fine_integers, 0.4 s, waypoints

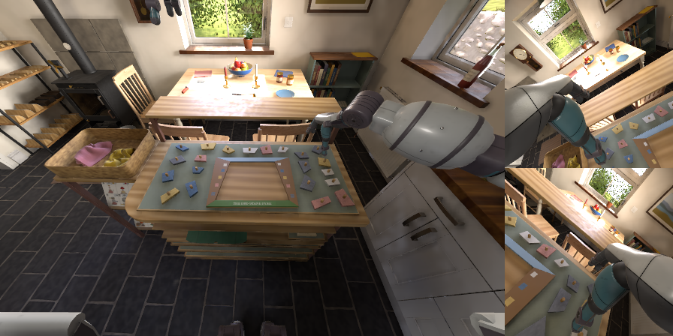R 720 -287 184, 5 -1 -100, 98 18 5, 119, tips 21 -14 152, 34 130 154, 9 130 155. L 737 230 602, 0 0 -100, -100 0 0, 119, tips 21 14 152, 34 -130 154, 9 -130 154. Base. Head 0 49. Camera 137 0 661, 66 0 -75, 0 -100 0
71982,-28719,18385,19881,23725,464,11900,2139,-1375,15186,3402,13020,15354,888,13024,15452,73721,23008,60162,-22187,22187,6,11900,2149,1373,15187,3396,-13028,15351,892,-13007,15448,0,0,0,15,8495

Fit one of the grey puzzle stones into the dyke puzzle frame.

72119,-28691,18315,19876,23719,473,11787,2139,-975,15286,3402,12570,15454,888,12574,15452,73731,23243,59424,-22089,22283,-16,11780,2149,974,15287,3396,-12578,15451,892,-12557,15448,6,2,2,10,8478
